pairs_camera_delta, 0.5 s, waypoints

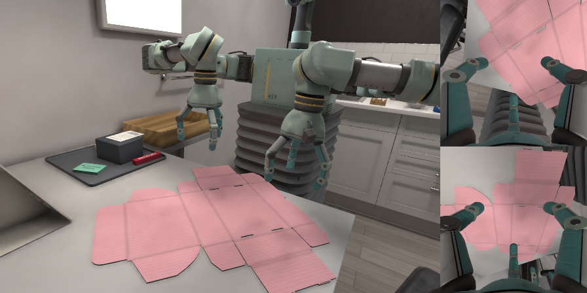R -46 -24 721, -5 94 34, 99 9 -9, 111, tips 0 -63 146, 55 32 147, -55 32 147. L 164 64 586, -12 94 32, -94 -1 -34, 99, tips 0 60 147, 49 -28 147, -49 -28 147. Base. Camera 381, 5 -94 -34

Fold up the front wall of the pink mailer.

R: position x=+26 y=+60 z=-28 rotation rx=+0.5 ry=-10.6 rz=-3.5 grip=-11 thumb thumb_x=+0 thumb_y=+5 thumb_z=+0 index index_x=-7 index_y=-4 index_z=+0 middle middle_x=+7 middle_y=-4 middle_z=+0 | L: position x=-4 y=+15 z=+46 rotation rx=+1.7 ry=-19.5 rz=-5.4 grip=-12 thumb thumb_x=+0 thumb_y=-6 thumb_z=+0 index index_x=-5 index_y=+3 index_z=+0 middle middle_x=+5 middle_y=+3 middle_z=+0 | base forward=+0 left=+0 turn_left=+0.0
